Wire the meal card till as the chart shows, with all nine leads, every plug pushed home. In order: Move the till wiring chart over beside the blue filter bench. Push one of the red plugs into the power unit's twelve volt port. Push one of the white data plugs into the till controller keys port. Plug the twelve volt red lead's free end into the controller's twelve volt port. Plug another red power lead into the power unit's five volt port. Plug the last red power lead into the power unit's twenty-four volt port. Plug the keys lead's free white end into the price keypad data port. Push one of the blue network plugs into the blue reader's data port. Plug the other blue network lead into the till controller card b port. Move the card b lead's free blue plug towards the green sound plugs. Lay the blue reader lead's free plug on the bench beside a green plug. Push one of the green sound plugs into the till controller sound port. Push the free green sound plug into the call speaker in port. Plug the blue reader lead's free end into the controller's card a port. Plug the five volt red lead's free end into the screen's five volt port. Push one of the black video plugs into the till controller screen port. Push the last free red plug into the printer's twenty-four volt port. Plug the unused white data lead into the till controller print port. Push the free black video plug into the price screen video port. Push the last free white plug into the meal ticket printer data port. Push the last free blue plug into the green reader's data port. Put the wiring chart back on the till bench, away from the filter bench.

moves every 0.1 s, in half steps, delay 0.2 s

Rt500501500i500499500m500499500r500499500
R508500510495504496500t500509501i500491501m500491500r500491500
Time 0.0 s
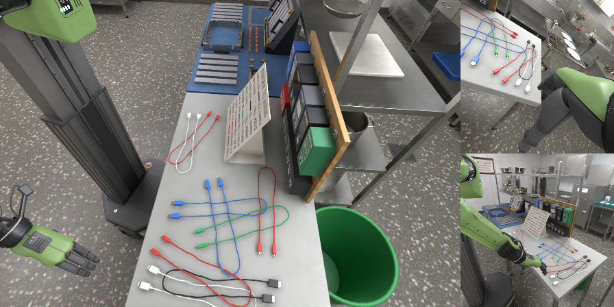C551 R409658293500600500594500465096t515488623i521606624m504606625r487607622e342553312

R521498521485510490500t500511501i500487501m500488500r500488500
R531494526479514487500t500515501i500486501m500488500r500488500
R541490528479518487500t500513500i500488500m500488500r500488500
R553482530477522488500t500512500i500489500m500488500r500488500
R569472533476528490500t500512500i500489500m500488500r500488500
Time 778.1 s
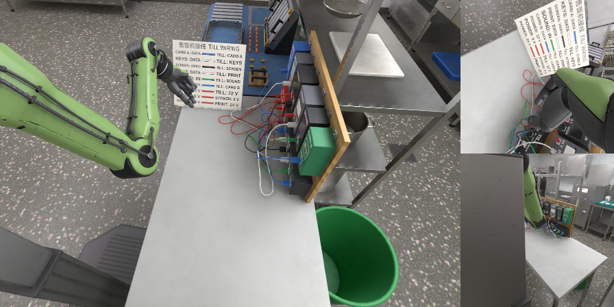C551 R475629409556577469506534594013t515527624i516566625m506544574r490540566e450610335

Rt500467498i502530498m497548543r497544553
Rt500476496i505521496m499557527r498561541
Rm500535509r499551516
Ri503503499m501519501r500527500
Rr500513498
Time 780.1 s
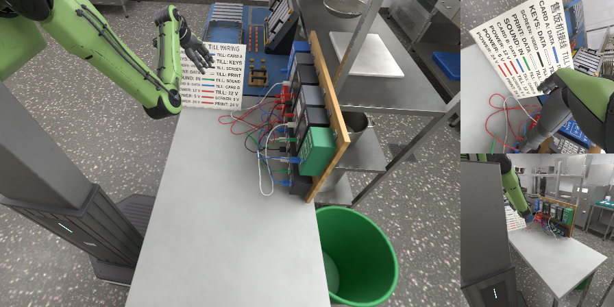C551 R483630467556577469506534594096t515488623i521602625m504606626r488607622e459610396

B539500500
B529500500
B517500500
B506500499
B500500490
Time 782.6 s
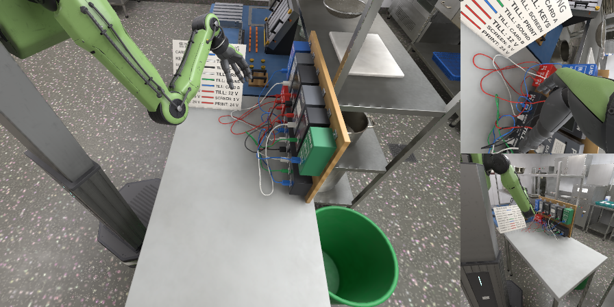C551 R515629437539577449543534584096t515488623i521602625m504606626r488607622e463610379

E593514
E613517
E616518
E599515
E567510
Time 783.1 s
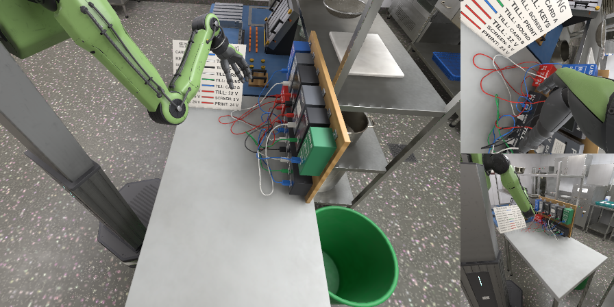C551 R515629437539577449543534584096t515488623i521602625m504606626r488607622e463610379

hold
hold
hold
hold
hold
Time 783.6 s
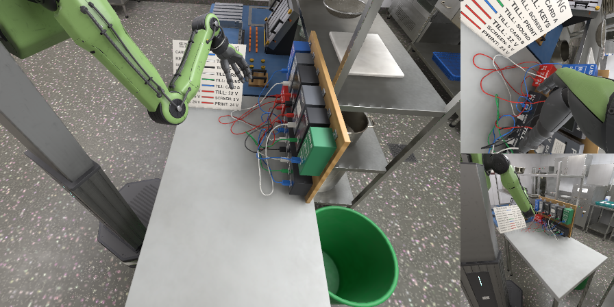C551 R515629437539577449543534584096t515488623i521602625m504606626r488607622e463610379

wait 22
R499500506502500501500t500502501i500501500r500499500
R495496531506502506500t500515502i500493500m500491500r500491500
R492494562510506512500t500517501i500490500m500488499r500488500
R488494586510508519500i500489500m500489500r500489500
R485496601509506525500t500509500i500490500m500488500r500489500
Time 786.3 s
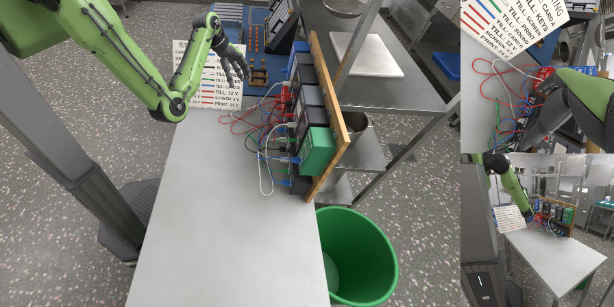C551 R514629444535581452543532584082t515500625i521595626m504598625r488599622e462611387

R480494605506504526500t500514500i500489500m500488500r500489500
R479492602505502525500t500514500i500489500m500488500r500489500
R476490600504498522500i500489500m500488500r500489500
R473486601504496522500t500502500i500495500m500495500r500490500
R471484600503494520500t500501500i500495500m500495500r500495500
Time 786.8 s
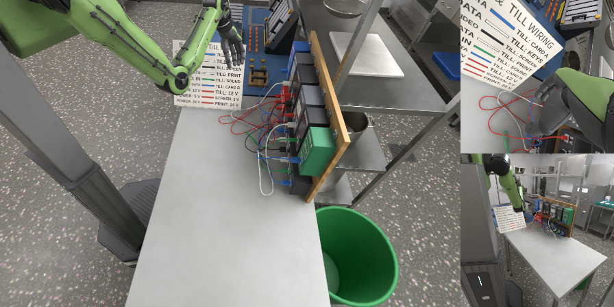C551 R508628472513589455537537585046t515518624i521579626m504580625r488581622e461606417

R470482602501492519500m500499500r500497500
R469480601499492518500t501507499i500495499m500497499
R466478597500492516500t501502500i500498500m500499500
R462480596500490513500t500499500i500501500m499498500
R456480594498488512500
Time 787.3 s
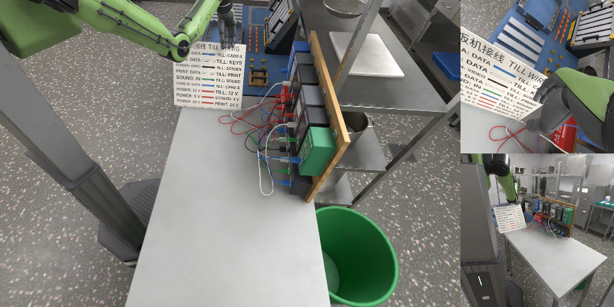C551 R499623499500590456524543587036t515522624i521572625m505575625r488575622e460591441

R453482588498488512500
R450488580497488510500
R453506563496488507500
R458520544497492505500
R475518521499496502500
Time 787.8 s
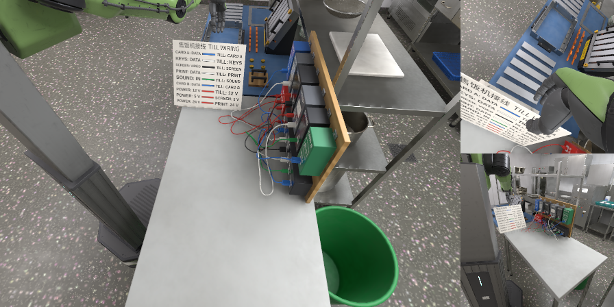C551 R488619520496588453511547587040t515519624i521574625m504574625r488575622e458572456

hold
hold
hold
R498502499
hold
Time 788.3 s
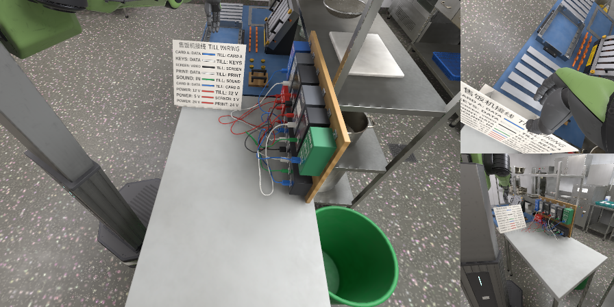C551 R484621524496588452508548587040t515519624i521574625m504574625r488575622e457564460

R497512494t500502500i500498500r500498500
R493532480499498502500t501511498i500494499m501497499
R492550468496498503500t500505500i500495500m500495500r500495500
R495554468t500505500i500497500m500498500
R499548472t499498501m500499501
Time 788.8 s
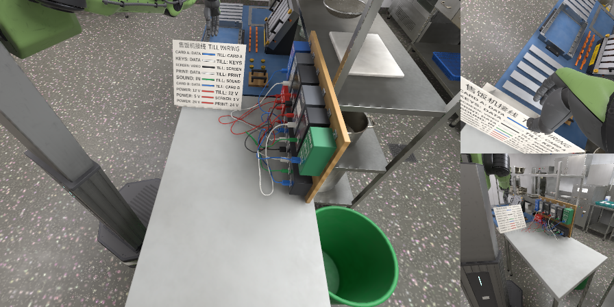C551 R483628520495587451506549587029t516526623i521570625m504571625r488573622e455572457

R498538478t500501500i500498500r500496500
R499526486t501509498i500494499m500496499r500494500
R500516491t500504500i500495500m500495500
R500510496m500495500
Rt499499501m500496500
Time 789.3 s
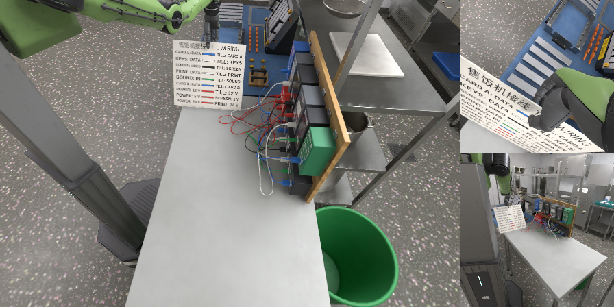C551 R482637515495587451506550587022t516530623i521566625m504569625r488566622e454580453

R498500499t500507498i500496499m500498499
Rt500501500i500498500m500498500r500497500
Rt500502501i500496501m500496501r500494500
Ri501497501
Rt500503501i501495500m500495500r500494499
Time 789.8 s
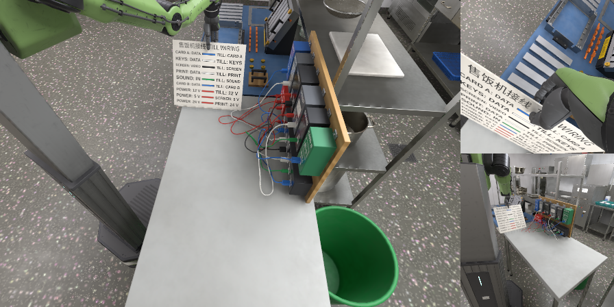C551 R482637515495587451506550587015t515532624i520562625m504563625r488561622e454581453

Rt500505500i500493500m500494500r500494500
Rt500506500i500494500m500494500r500495500
Rt500506500i500493500m500494500r500495500
Rt500502499i500497499m500499499r500495500
Rt501510496i499494497m500498498r500495500
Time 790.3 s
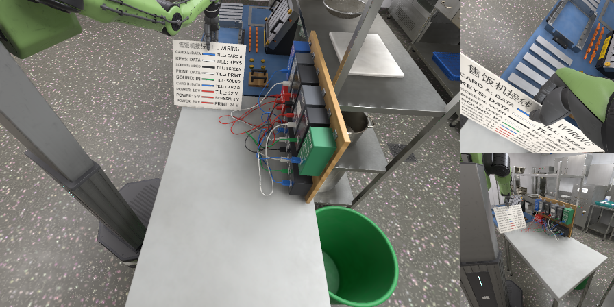C551 R482637515495587451506550587001t515537625i521553626m504554626r488553622e454581453

Rt502520491i499488494m500496497r500496498
Rt504528487i498485493m501493497r501494497
hold
Rt503526488i500485493
Ri503484493
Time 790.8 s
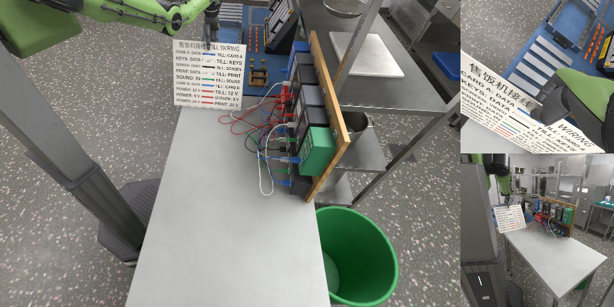C551 R482638515495587451506550587000t515539624i517552625m505552624r487551622e454581453

R502496496500502500500
R501488485i496486494
R501480473i499485493
R499474468
R497470467
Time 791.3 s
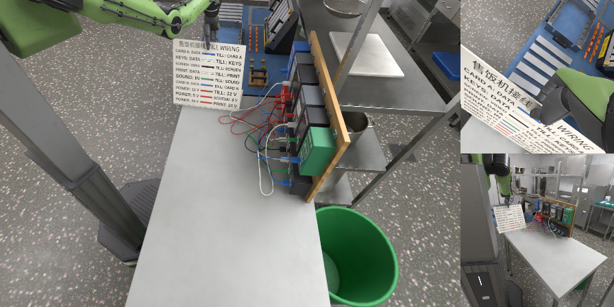C551 R482636513495587451507550587000t516539624i519552625m505552624r488550622e453583451

R499464472i503483492
R501460480
R501458489
R501462494t501526488r500499499
R501468498500500500500
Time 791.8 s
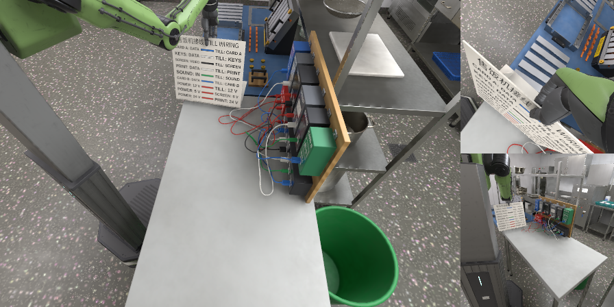C551 R481626506495587451507549587000t516539624i519552625m505551624r488548621e452590447

R502478501i500484493
R502488501
hold
hold
Rt499526488i498486493
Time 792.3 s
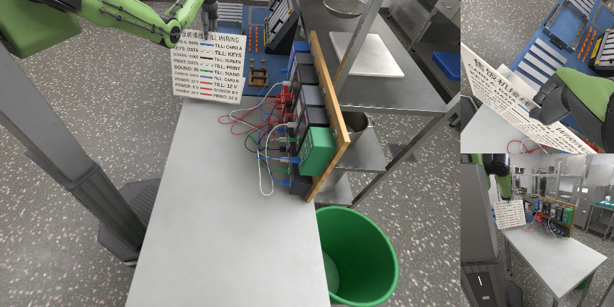C551 R482621506495587451507549587000t517539624i522552625m505551624r488549621e452588448

hold
hold
R499498497
hold
Rt498526488i496487495m500495497
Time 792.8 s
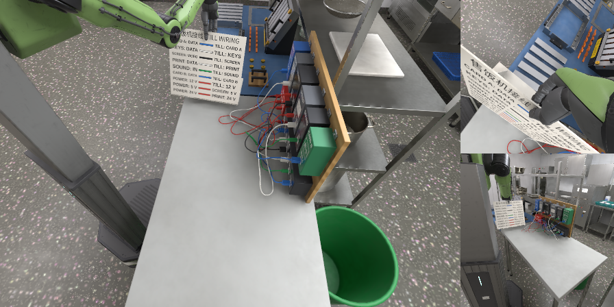C551 R482621505495587451507549587000t517539624i524551625m505551624r488549621e452589447

hold
hold
R502498501499508502500i496485493
R502498501499516502500
R500498500501522503500
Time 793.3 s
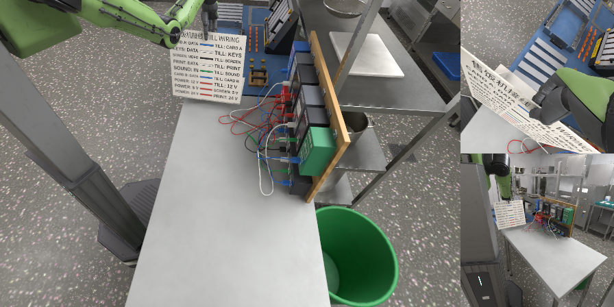C551 R482621505495587451508549587000t517539624i523552626m505551624r488549621e452589447

R500498500501526503500i502482492
R500498500501528503500
R502496501501530503500
R500498500501532503500i499484492
R500498500501532503500i498486493
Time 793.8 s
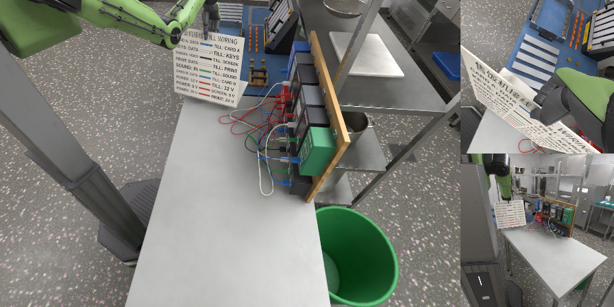C551 R481621506480587455529549582000t515539624i521551625m505551623r488549621e453589447

R500498500500534504500
R500496500500534504500
R500498500500534504500i501483492
R501498498500534504500
R498498499500532504500
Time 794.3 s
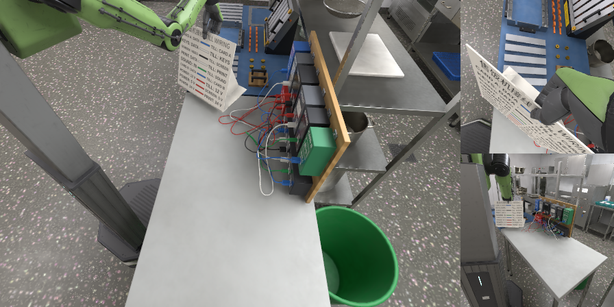C551 R481621506464586464552550569000t515539624i519553625m505551623r488548620e453590445

R498498499500530504500i496488495
R498498499498528504500i495491496r501495498
R500496500498524504500
R500498500499522502500t502526488i497486494
R500498500499518502500i498484493r500498499
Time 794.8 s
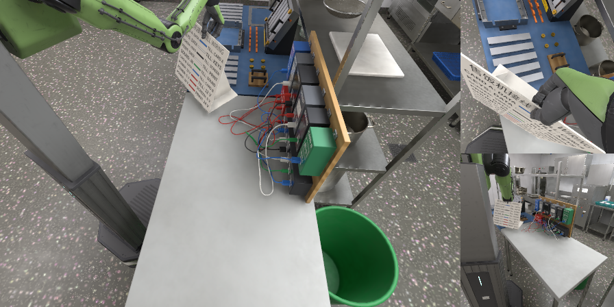C551 R480621506453585474566553554000t514539624i522552625m505551624r488550621e453591444

R498498499499510502500
Ri500482492
hold
hold
Ri499485493r501497499 B500500496
